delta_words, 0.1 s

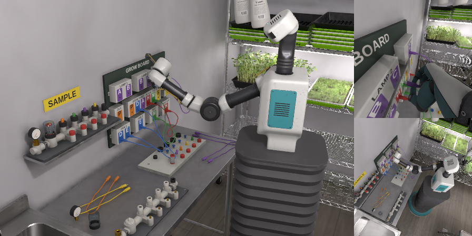R -108 654 1887, -45 84 30, 56 0 83, 0, tips 15 36 105, 19 56 107, 7 45 63, -10 43 56, -22 42 51. Base. Camera 975, 0 40 92, 100 0 0

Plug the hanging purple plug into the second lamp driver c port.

R left 5 down 5 away 5 tipaway 1 cw 2 tipleft 1t505523485i505478484m500500500r500500500l500500500 B500500500
